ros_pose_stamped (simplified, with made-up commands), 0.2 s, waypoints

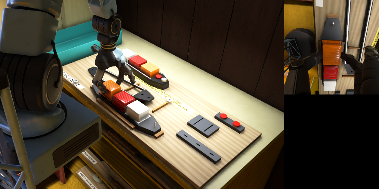R 512 190 93, 3 0 -100, 99 -12 3, 50, tips 0 -38 176, 30 108 170, 0 35 178, -30 95 176. Base. Camera -221 -559 827, 63 50 -60, 64 -76 4
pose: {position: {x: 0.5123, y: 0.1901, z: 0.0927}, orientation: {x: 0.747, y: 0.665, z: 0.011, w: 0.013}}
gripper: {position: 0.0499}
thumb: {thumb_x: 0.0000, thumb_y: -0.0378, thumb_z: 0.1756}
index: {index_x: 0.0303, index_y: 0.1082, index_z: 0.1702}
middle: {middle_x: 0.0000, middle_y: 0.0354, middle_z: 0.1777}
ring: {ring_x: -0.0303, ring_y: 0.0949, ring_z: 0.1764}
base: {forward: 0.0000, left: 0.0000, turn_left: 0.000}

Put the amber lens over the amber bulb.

pose: {position: {x: 0.5130, y: 0.1875, z: 0.0855}, orientation: {x: 0.747, y: 0.665, z: 0.012, w: 0.013}}
gripper: {position: 0.0353}
thumb: {thumb_x: 0.0000, thumb_y: -0.0241, thumb_z: 0.1726}
index: {index_x: 0.0303, index_y: 0.1084, index_z: 0.1704}
middle: {middle_x: 0.0000, middle_y: 0.0145, middle_z: 0.1725}
ring: {ring_x: -0.0303, ring_y: 0.0957, ring_z: 0.1759}
base: {forward: 0.0001, left: 0.0000, turn_left: 0.000}
